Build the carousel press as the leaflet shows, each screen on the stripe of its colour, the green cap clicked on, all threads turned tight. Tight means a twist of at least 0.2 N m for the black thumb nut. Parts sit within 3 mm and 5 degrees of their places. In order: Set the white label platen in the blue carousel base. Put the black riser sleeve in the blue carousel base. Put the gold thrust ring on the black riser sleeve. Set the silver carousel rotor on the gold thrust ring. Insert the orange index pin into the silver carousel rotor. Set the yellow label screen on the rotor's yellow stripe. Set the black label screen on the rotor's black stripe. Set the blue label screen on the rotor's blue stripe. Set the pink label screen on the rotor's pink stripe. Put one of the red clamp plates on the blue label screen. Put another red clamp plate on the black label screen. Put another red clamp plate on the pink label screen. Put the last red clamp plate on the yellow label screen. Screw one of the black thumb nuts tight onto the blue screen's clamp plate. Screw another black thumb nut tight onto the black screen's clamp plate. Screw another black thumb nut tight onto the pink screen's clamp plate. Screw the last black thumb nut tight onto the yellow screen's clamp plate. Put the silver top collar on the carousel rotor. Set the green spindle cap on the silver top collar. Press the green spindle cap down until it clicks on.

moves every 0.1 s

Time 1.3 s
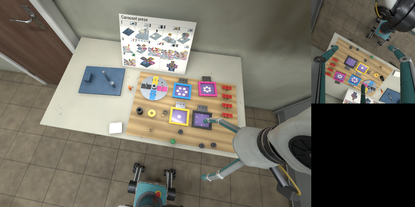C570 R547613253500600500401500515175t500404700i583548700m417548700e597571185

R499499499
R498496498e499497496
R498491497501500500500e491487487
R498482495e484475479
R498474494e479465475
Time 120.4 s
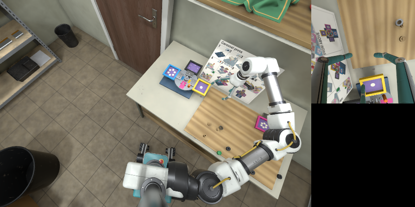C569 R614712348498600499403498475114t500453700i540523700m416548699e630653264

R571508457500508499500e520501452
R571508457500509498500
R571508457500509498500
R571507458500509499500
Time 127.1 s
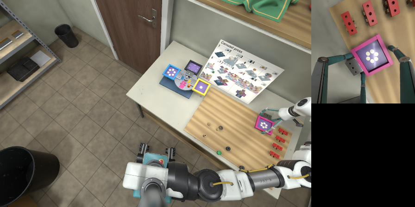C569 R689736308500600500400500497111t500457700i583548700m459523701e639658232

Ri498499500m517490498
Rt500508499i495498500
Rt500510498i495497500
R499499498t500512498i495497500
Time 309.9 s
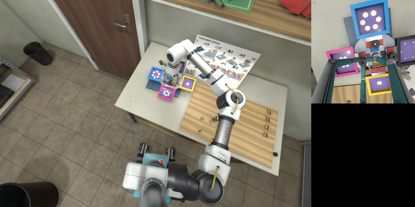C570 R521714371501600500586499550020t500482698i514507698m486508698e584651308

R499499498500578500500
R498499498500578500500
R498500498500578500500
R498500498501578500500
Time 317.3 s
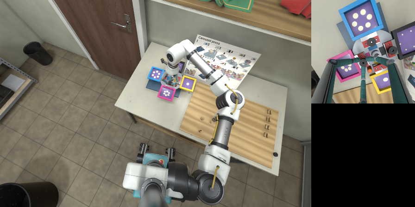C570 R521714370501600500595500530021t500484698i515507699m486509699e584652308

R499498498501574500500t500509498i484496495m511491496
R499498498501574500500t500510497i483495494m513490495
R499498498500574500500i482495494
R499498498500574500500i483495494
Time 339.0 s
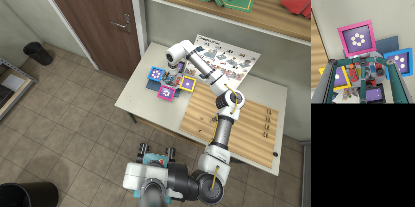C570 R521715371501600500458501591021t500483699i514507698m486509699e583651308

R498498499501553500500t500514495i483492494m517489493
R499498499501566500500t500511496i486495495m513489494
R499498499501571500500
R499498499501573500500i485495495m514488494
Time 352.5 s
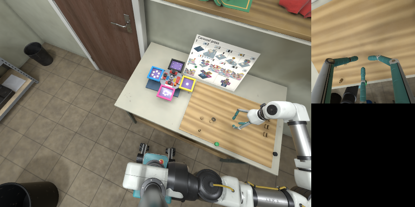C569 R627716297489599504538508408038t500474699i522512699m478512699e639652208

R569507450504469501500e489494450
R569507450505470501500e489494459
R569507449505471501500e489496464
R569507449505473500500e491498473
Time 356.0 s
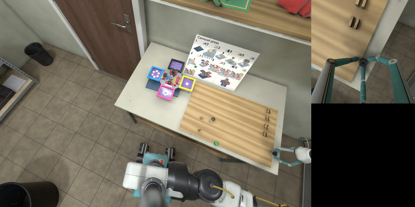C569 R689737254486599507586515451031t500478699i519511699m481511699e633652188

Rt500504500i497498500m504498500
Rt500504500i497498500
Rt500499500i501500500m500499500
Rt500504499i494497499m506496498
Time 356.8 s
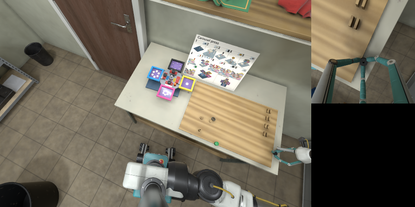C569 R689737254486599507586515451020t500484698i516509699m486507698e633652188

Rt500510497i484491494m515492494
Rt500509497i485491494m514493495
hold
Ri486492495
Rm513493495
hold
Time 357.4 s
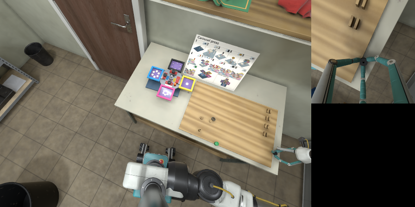C569 R689737254486599507586515451020t500484698i516509699m486508698e633652188

R497491500
R494483503
R482472513500499500500
R467466526500498500500
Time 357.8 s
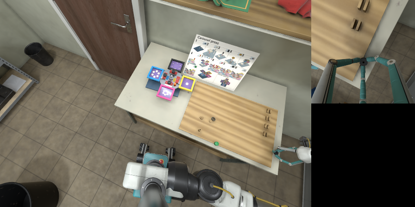C569 R688733255486599507586515451020t500484698i516509699m486508698e633651187

R451468540500495500500i485492494m514494495
R440475548500490500500e504502510
R434483554501484501500e506505516
R432487556501478501500
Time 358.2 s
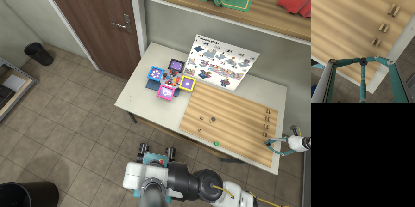C569 R670724269486599506590515459020t500484698i516509699m487508698e633650188

R432488556502472501500i484491494m514493495
R431488556502467501500
R431489556503463501500
R431489556503460500500
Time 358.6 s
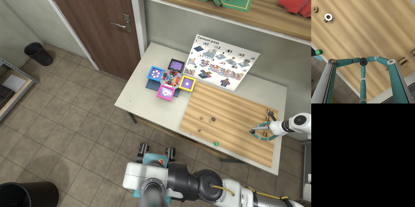C569 R648721287484599502598516493020t500484698i516509699m487508698e637651199

R431489557503459500500
R430488556503459499500
R430488556504459500500
R430488556504458499500
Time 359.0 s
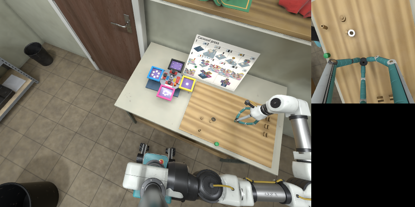C569 R628718303485599498593515533020t500484698i516509699m487508698e639654218

R431489556504458499500e496504573
R430489556504458498500i483492494e491501576
R430488556504459498500
R430488555505459497500
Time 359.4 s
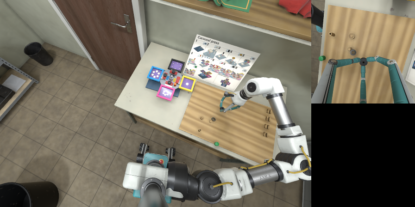C569 R603714324488599496563511577020t500484698i516509699m487508698e637655243

R430489555505459497500
R430488555505459497500
R430489555505460497500
R430489555505461496500e457492572
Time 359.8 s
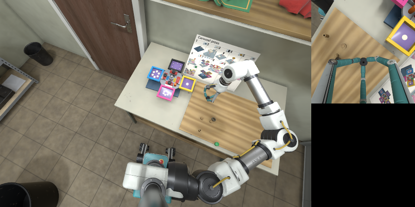C569 R584712340493600496526506596020t500484698i516509699m487508698e627655268

R430489554505464496500e453490567
R430488554504469496500
R430488554504475497500t500508498
R431490554503481498500
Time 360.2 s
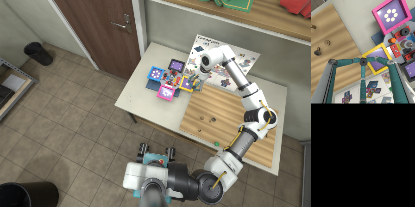C570 R559708360499600499483501599020t500484698i516509699m487508698e610651290

R435495552503488499500
R442501547
R457508533502497499500i484493494m514494496
R473513520501497499500
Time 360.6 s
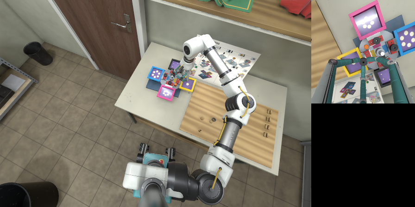C570 R540708376500600500473500596021t500484698i516509699m486508699e591649304

R488511509t500508498m513494496
Rt500507498i486493495
R498501500i487493495m513495495
Rt500506498
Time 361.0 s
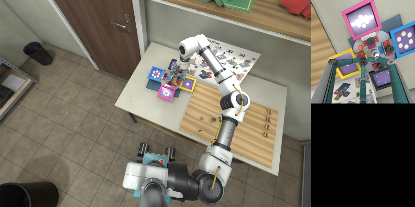C570 R537711379500600500471500596021t500484698i515510698m486508699e588650306

Ri488493496m512495496
Ri487493495
Rt500507498i486493495m512495496
hold
Rm513494495
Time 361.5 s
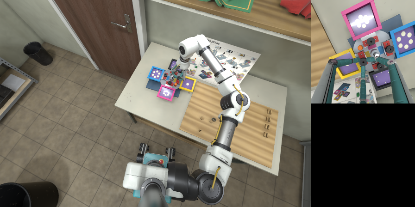C570 R537711379500600501471499596021t500483698i516509698m486508699e588650306

hold
hold
R499499499500499500500
R499500499500497500500
R499500498500495500500
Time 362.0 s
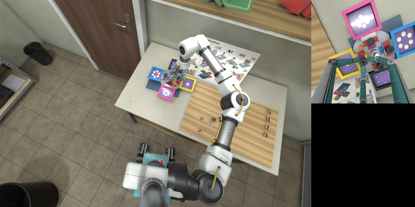C570 R537711379500600501470500595021t500483698i516509698m486508699e588651306

R500501498500493500500
R500501498500494500500
R499503499
R499504499
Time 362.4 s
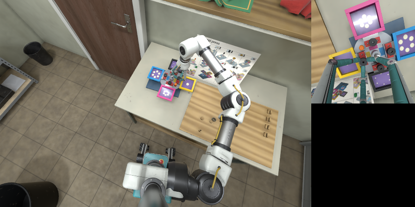C570 R537712378500600501464500593021t500483698i516509698m486508699e589651306

R499505499
R499505499
R499505499
R499504499
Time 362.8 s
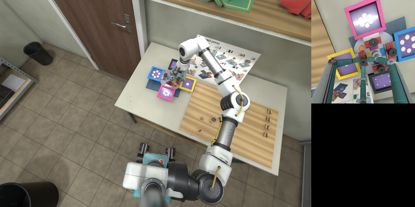C570 R537714378500600500463500593021t500483698i516509698m486508699e589652306

hold
hold
R499500499500510500500t501508498i485493495
R499500499500522500500
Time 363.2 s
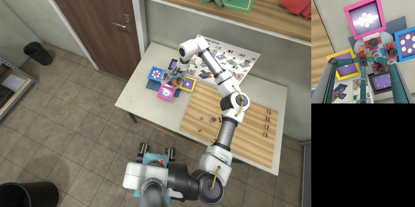C570 R537714379500600501465499594021t500484698i516509698m486508699e589652306

R499499498500542500500
R499499498500559500500t501507498i485494495
R499499498500571499500
R498500498500576499500
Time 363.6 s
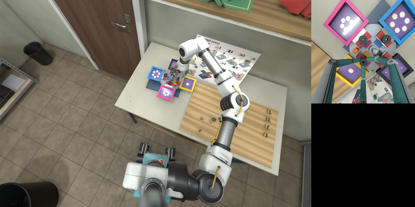C570 R537714378500600500521500598021t500484698i516509699m487508699e589653306

R498500498500578499500t501507498i485495495m511494496
R498499498500578500500
R498499498500578500500
R498499498500578500500
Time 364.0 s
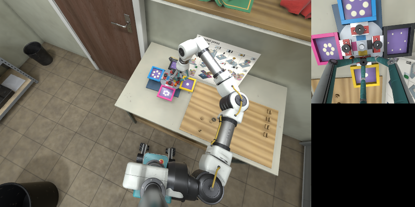C570 R537715378500600499589500546021t500484698i516509698m487508699e588653306

R497499498500579500500
R497499499500579499500
R497499499500579499500
R497499499500578499500
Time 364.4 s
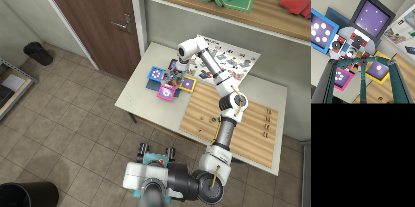C570 R536715378500600499591499459021t500484698i516509699m487508699e588654306

R498499500500578500500
R498499500500578500500
R498499500500578500500
R498499500500578500500t501507498i484494495m511493496
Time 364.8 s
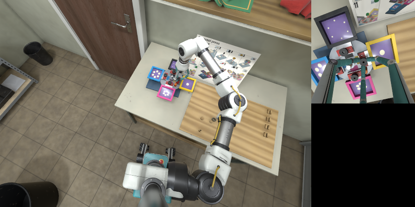C570 R536715378499600499526499404021t500484698i516509699m487508699e587655307

R499499501500579500500
R499499501500579499500
R499499501500579499500
R499499500500578499500
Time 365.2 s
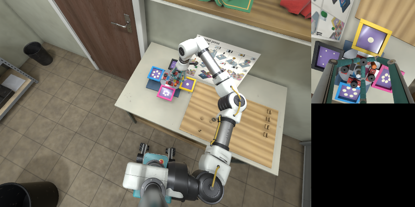C570 R536715379499600499441499419021t500484698i516509699m487508699e587655307

R500499500500578500500
R500499500500578500500
R500499500500578500500
R500499500500578500500
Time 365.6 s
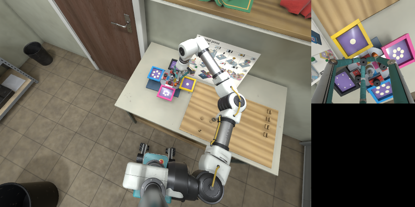C570 R536715379499600500400499494021t500484698i516509699m487507699e587656307

R500499499500579500500
R500499499500575500500
R500499499500554499500
R499499499500530499500
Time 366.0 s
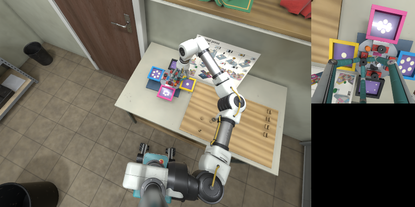C570 R537715379500600500428500569021t500483698i516509699m486507699e587657307

hold
hold
hold
hold
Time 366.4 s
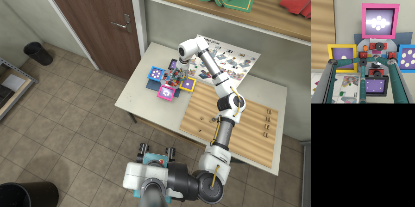C570 R537715379500600500435500576021t500483698i516509698m486507699e587657307

R499498500500496500500t500503499i492497497m506498498
R499498500500489500500t500501500i500500501m501500500
R499497499500470500500t500499500i501501500m499500500
R498498499500450500500t500499500i501501500m499501500
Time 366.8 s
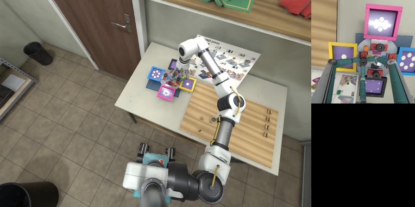C570 R537714379500600500430500571023t500482699i517510699m485508699e587657307

R498498498500435500500t500498500i502501500m498501500
R498499498500429500500i502500500m498501500
R498499498500427500500
R499499498500426500500t500499500m498502500
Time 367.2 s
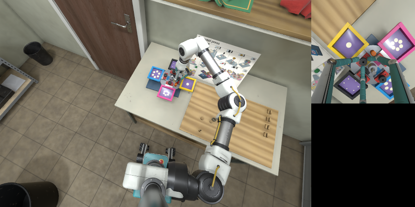C570 R537714379500600500400500499028t500480699i519511699m483509699e588656307

R499499498500426500500t500498500m498502500
R499498499500426500500
R499498499500426500500m499501500
R498498499500426500500
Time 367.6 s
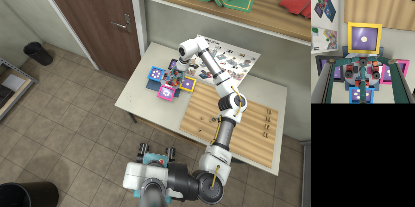C570 R537714379500600500434500425031t500478699i519511699m481511699e588655306

R498499499500426500500t500499500
R499499499500426500500
R499499499500426500500i501500500
R499499499500426500500
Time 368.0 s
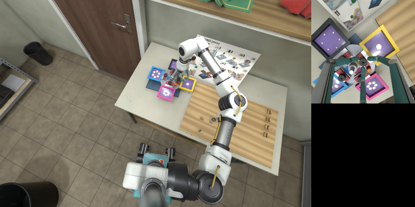C570 R537714378500600499513499401032t500477699i519511699m481511699e588654306

R499499499501427500500
R499499499501427500500
R499499499500426500500
R499498499500426500500
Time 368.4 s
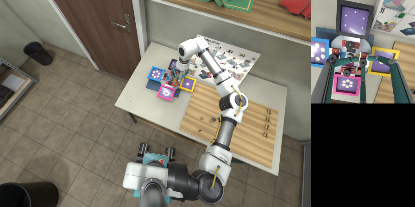C570 R537714379500600500575500434032t500477699i520511699m481511699e588654306

R498498499500426500500
R499498499500426500500
R499499499500426500500
R499499499500426500500
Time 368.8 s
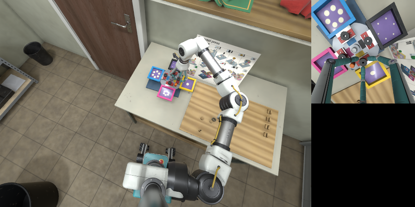C570 R537714379500600500597500523032t500477699i520511699m481511699e588653306

R499499499500426500500
R499498499500427500500
R499498499500427500500
R499499499500426500500
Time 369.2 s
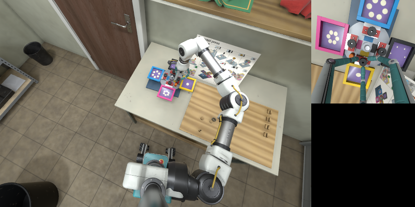C570 R537714379500600500548500588032t500477699i520511699m481511699e588652306

R499500499500426500500
R499500499500430500500
R499500499500449500500
hold
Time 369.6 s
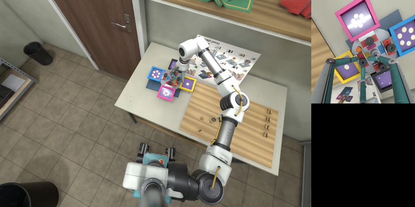C570 R537714379500600500473500596032t500477699i520511699m481511699e588652306

hold
hold
hold
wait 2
R498498499500501500500t500501500i498499500m502499500
